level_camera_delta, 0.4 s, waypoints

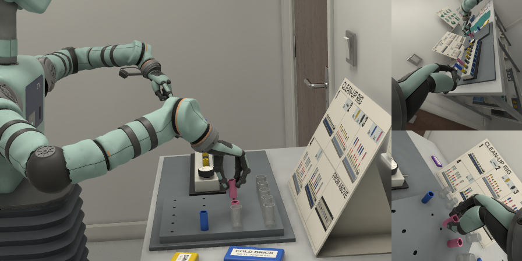R 47 486 1358, 6 100 2, 95 -7 31, 11, tips 13 26 104, 21 49 106, 5 49 105. L -120 431 1945, 17 97 -20, -62 26 74, 0, tips 28 -65 80, 24 -92 102, 5 -34 53. Base. Camera 576, -2 26 97, 100 7 0

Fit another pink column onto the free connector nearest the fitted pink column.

R490470580500499500489t501509498i499494498m500497499 L500500501500500500500t500499500i500500500m500499500
